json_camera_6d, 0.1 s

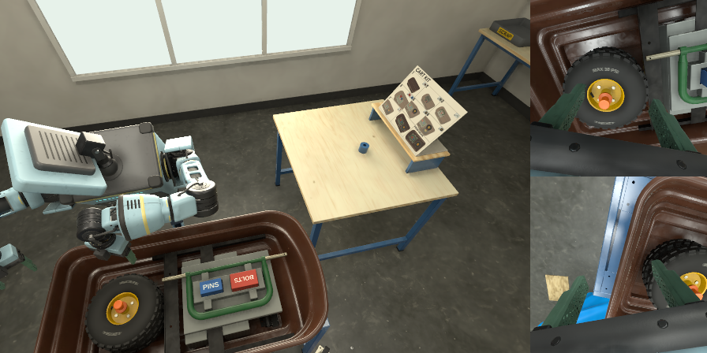R -778 313 911, 0 64 77, 77 -49 40, 80. L -474 265 951, -1 64 77, 98 16 -13, 80. Base. Camera 1227, 0 -64 -77
{"right": {"position": [-0.778, 0.313, 0.911], "rotation": [-0.634, -0.598, 0.491, 0.774, -0.488, 0.404], "gripper": 0.080}, "left": {"position": [-0.474, 0.265, 0.951], "rotation": [0.208, -0.751, 0.627, 0.978, 0.164, -0.127], "gripper": 0.080}, "base": [0.000, 0.000, 0.000]}

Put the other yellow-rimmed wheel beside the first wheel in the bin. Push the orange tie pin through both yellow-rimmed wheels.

{"done": true}
